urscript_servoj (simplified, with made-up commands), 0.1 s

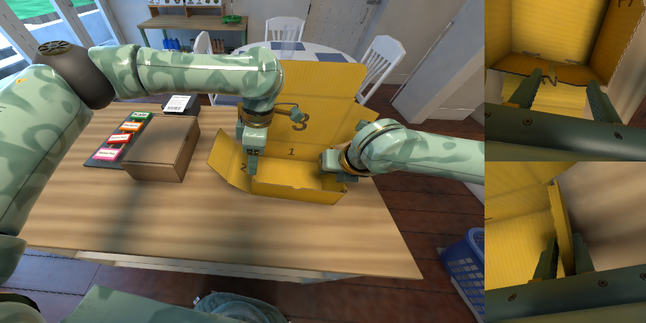R joints 105 48 -99 124 88 -91 106, 526 -182 35, 41 2 -91, 3 -100 0, 21. L joints 113 19 -95 97 135 -105 22, 486 35 86, -9 -2 -100, -100 -3 9, 64. Torso joints 194. Base. Camera 207 15 421, 62 12 -77, 19 -98 0
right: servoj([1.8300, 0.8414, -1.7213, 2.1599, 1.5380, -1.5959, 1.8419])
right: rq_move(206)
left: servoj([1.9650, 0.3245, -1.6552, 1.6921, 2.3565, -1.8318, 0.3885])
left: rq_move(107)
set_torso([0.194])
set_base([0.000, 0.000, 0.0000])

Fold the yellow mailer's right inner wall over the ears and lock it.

right: servoj([1.8325, 0.8377, -1.7226, 2.1542, 1.5404, -1.6024, 1.8395])
right: rq_move(224)
left: servoj([1.9483, 0.3232, -1.6603, 1.6853, 2.3400, -1.8257, 0.3810])
left: rq_move(104)
set_base([0.000, 0.000, -0.0005])
